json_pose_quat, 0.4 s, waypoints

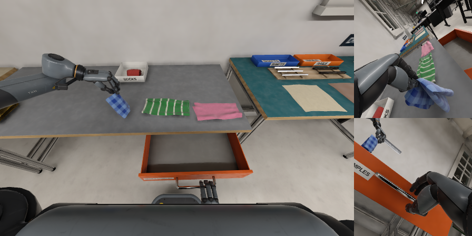R 206 -119 729, 85 2 -52, 52 2 85, 36, tips 16 21 124, 26 73 125, 6 73 125, -15 73 121. L 596 307 974, 10 -30 -95, -27 91 -31, 0, tips 16 -37 124, 24 -51 125, 6 -50 124, -13 -48 121. Base. Head 0 52. Camera 125 1 1360, 62 0 -79, 0 -100 0
{"right": {"position": [0.206, -0.119, 0.729], "rotation": [0.341, 0.608, 0.626, 0.350], "gripper": 0.036, "thumb": [0.016, 0.021, 0.124], "index": [0.026, 0.073, 0.125], "middle": [0.006, 0.073, 0.125], "ring": [-0.015, 0.073, 0.121]}, "left": {"position": [0.596, 0.307, 0.974], "rotation": [0.031, -0.141, 0.977, -0.156], "gripper": 0.000, "thumb": [0.016, -0.037, 0.124], "index": [0.024, -0.051, 0.125], "middle": [0.006, -0.050, 0.124], "ring": [-0.013, -0.048, 0.121]}, "base": [0.000, 0.000, 0.000], "head": [-0.002, 0.908]}

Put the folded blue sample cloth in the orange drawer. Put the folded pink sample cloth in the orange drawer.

{"right": {"position": [0.189, -0.121, 0.764], "rotation": [0.389, 0.583, 0.596, 0.393], "gripper": 0.035, "thumb": [0.017, 0.020, 0.124], "middle": [0.006, 0.072, 0.125]}, "left": {"position": [0.596, 0.307, 0.975], "thumb": [0.019, -0.055, 0.117], "index": [0.023, -0.039, 0.121], "middle": [0.006, -0.046, 0.122], "ring": [-0.012, -0.048, 0.120]}, "head": [0.000, 0.908]}
